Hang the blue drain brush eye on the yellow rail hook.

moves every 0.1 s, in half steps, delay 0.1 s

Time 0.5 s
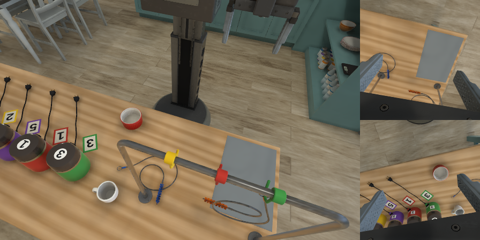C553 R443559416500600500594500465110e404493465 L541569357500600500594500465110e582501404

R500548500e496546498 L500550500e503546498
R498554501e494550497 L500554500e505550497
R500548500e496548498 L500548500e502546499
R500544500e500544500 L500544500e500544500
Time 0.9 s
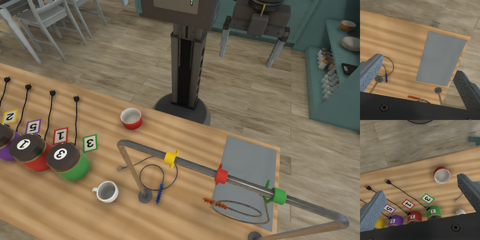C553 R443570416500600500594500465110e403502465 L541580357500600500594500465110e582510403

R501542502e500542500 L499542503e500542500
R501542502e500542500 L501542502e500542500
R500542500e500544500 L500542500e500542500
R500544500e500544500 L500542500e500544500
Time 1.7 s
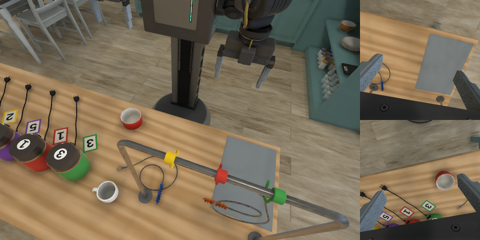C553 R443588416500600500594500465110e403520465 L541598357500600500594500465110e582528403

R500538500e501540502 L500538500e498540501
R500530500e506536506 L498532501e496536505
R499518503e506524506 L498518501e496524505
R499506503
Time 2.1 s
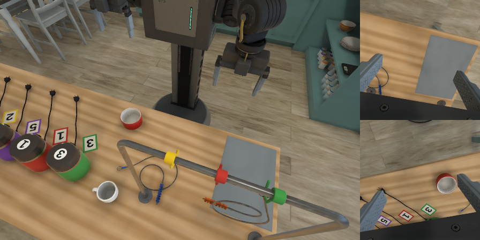C553 R443594416500600500594500465110e404527465 L541604357500600500594500465110e582535404

L501498502
hold
hold
hold
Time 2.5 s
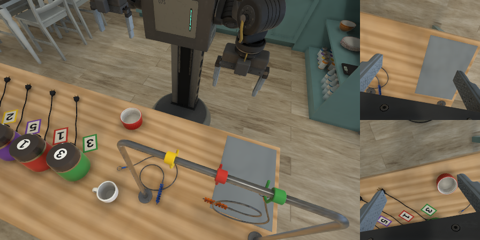C553 R443594416500600500594500465110e404527465 L541604357500600500594500465110e581535404

L490506499500508500500
L476512498500518500460e481494499
L455522494500536500460e466492497
L434530490498552501460e454500490
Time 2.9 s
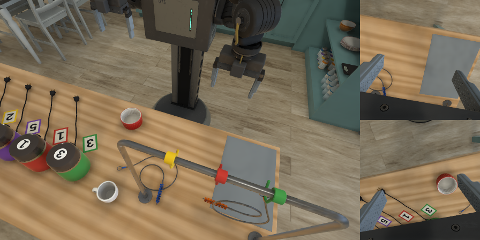C553 R443594416500600500594500465110e404527465 L537606356500600500588500453091e578534404

L416540487498566504460e447512480
L407546483497576506460e443518478
L403548480495582507461e445524474
L405548479492582510500e452536466
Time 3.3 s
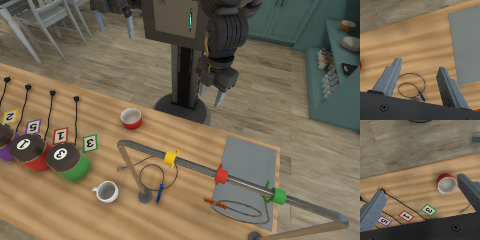C553 R443594416500600500594500465110e404527465 L518615353497600499554501416040e566538399

L405548479490584511500e458544464
L408548477485584511500e464548466
L410548476484586512500e462544471
L414548476481586511500e462536478
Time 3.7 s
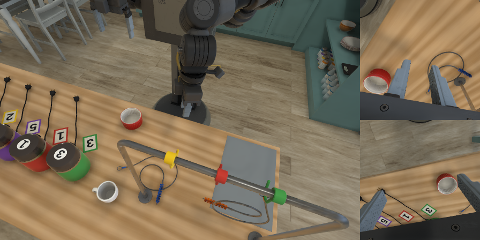C553 R443594416500600500594500465110e404527465 L499625349488599495497495400030e557547393

L415546473479586512500e465540479
L417546472477588511500e465542479
L420546470474588511500
L425546470470588508500e468544481
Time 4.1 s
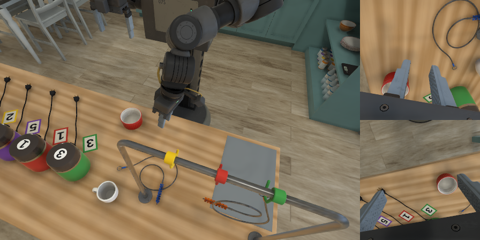C553 R443594416500600500594500465110e404527465 L482635344476597492440479422030e548554389

L428546468466586509500e469546483
L430546467465588507500e472552484
L434546467462588506500e468552484
L439544464460586503500e467552487
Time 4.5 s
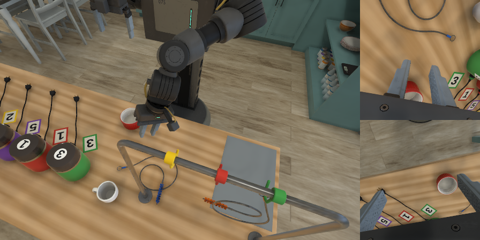C553 R443594416500600500594500465110e404527465 L468644337465593487410463478030e541564386

L444544463459586501500e462554490
L447544461457586497500e459558494
L451544459455588494500e454564497
L457542458455586491500e445566502
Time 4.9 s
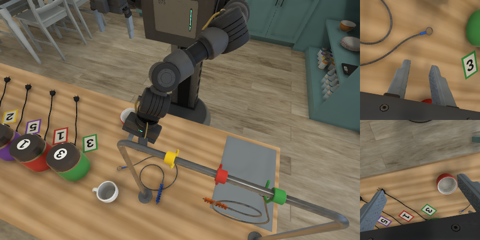C553 R443594416500600500594500465110e404527465 L457653330458589485416468544030e532576385

L463540461459580489500e446564506
L472538463462572490500e442566516
L477532469469560490500e445558516
L485524474474548492500e453550518
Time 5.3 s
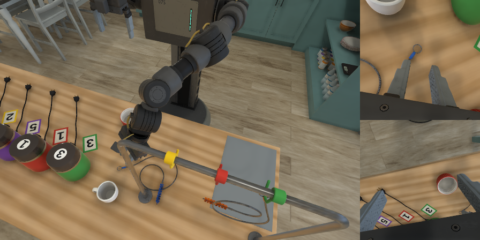C553 R443594416500600500594500465110e404527465 L450661323456588484449490586030e520589387

L490516483483534494500e468536516
L494510490489520497500e481526507
L497502495495508499500e492510507
L499500498497502499500
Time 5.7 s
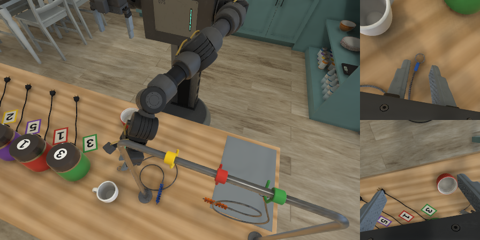C553 R443594416500600500594500465110e404527465 L448664321456588484465500594030e515595390

hold
hold
hold
L500504500
L499508498
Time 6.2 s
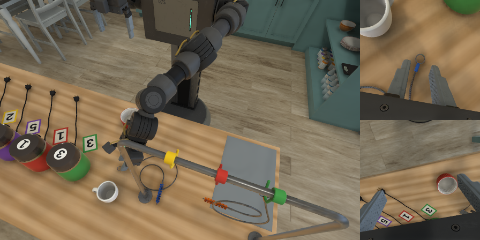C553 R443594416500600500594500465110e404527465 L448664320456588483465500594030e515595390

L498510497
L498510497
L498510497
L499510498
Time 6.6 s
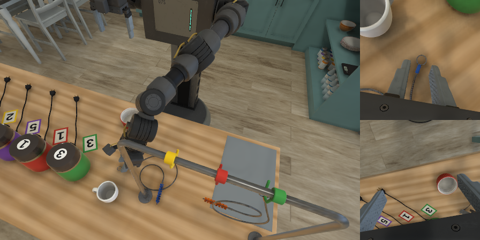C553 R443594416500600500594500465110e404527465 L448666320456588483465500594030e513598391

L497510499
L499510498500498500500
L500512500
L502512499
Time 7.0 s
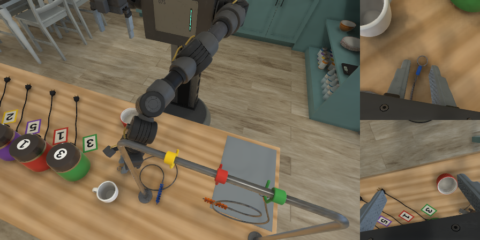C553 R443594416500600500594500465110e404527465 L448668320456588483464500593030e512601391

L500510500
L500500500
hold
hold
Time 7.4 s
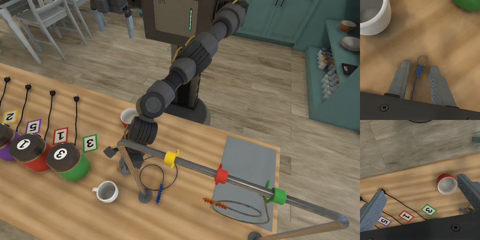C553 R443594416500600500594500465110e404527465 L448668320456588483464500593030e512602391

hold
hold
hold
L500500500500500500470
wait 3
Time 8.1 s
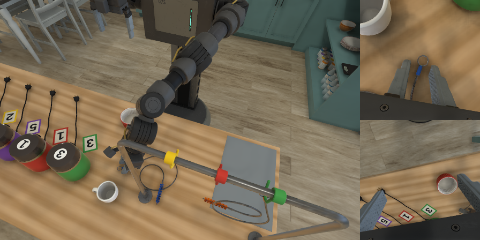C553 R443594416500600500594500465110e404527465 L448668320456588483464500593016e512602391

L500500500
hold
hold
hold
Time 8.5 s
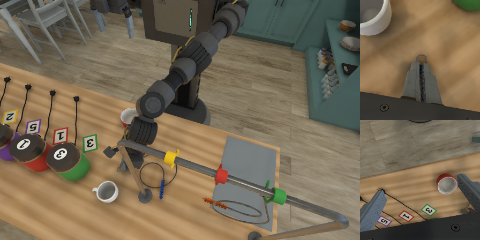C553 R443594416500600500594500465110e404527465 L448668320456588483464500593004e511602391

hold
L501486502
L502470503
L506440506
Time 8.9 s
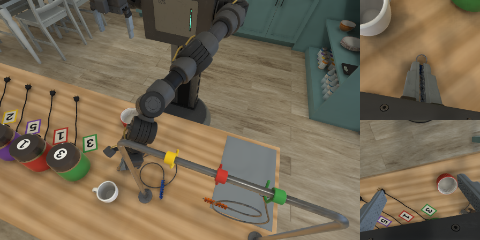C553 R443594416500600500594500465110e404527465 L448666320456588483464500593004e513598391

L511414510
L519390512500498500500
L526378513501492502500e545402494
L534372510499484503500
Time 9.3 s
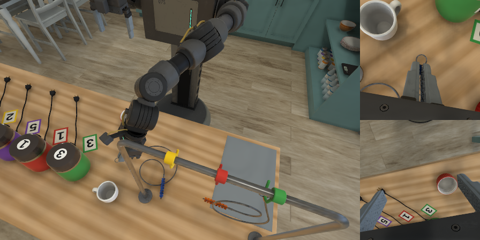C553 R443594416500600500594500465110e404527465 L451645322456588481462500592004e521579388

L540374509498478504500
L549376504494472506500
L557380499489468509500
L563386493483464510500
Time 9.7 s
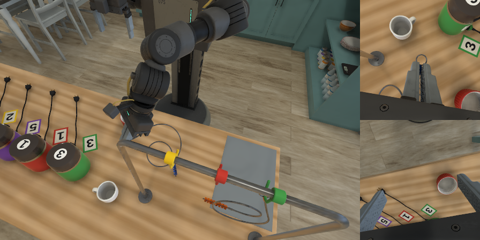C553 R443594416500600500594500465110e404527465 L461620322457585469445502583004e537561388

L570390489478460513500
L575396486473456518500
L583402484470454520500
L588412481465454523500
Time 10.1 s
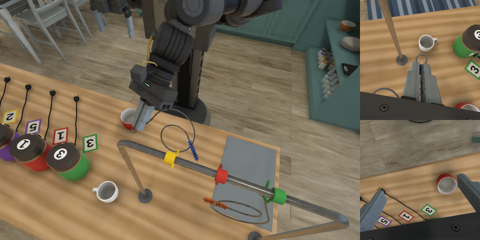C553 R443594416500600500594500465110e404527465 L476598319461571442422507562004e557549391

L590420480462454527500e581472520
L589434478463456531500
L585446478465458532500
L572460476470464532500
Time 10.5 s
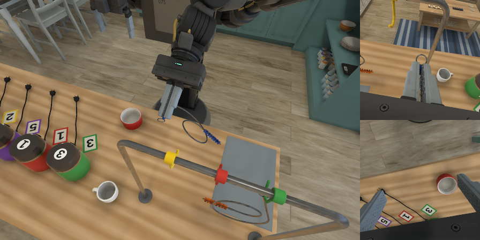C553 R443594417500600500594500465110e404527465 L494584315471546416406501533004e572546394

L557472474475470533500
L538484473483478531500
L522492473490484527500
L506496478497490518500
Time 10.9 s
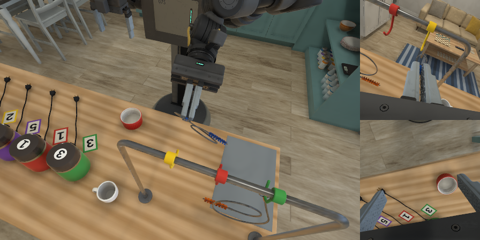C553 R443594416500600500594500465110e404527465 L503580310478529407403483518004e577549392

L498498485500494512500
L496498493
L499500498
hold
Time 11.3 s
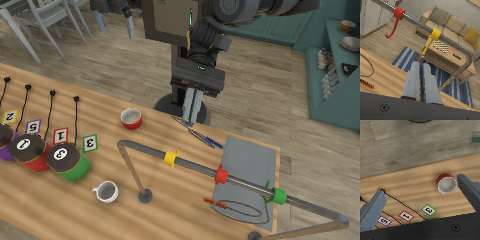C553 R443594416500600500594500465110e404527465 L503580308479528406404478515004e577550392

hold
hold
hold
hold
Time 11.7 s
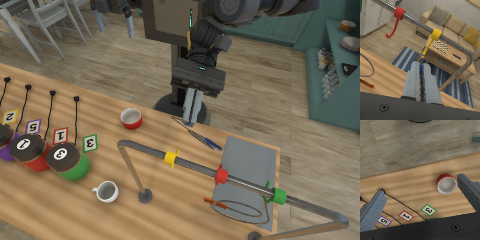C553 R443594416500600500594500465110e404527465 L503580308479528406404478515004e577550392

hold
L497502495
L492504486
L487506478e481502495
L484506472
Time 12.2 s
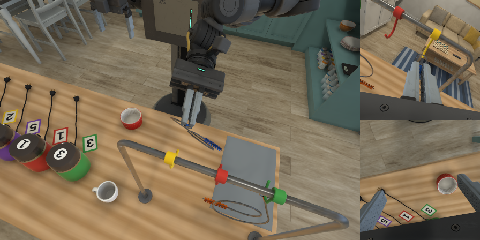C553 R443594416500600500594500465110e404527465 L502581306479528406404478515004e575551391

L487504478
L492504486
L497502495
hold
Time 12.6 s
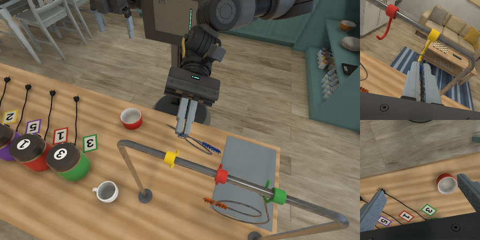C553 R443594416500600500594500465110e404527465 L499582302479528406404478515004e572552390

hold
hold
hold
hold
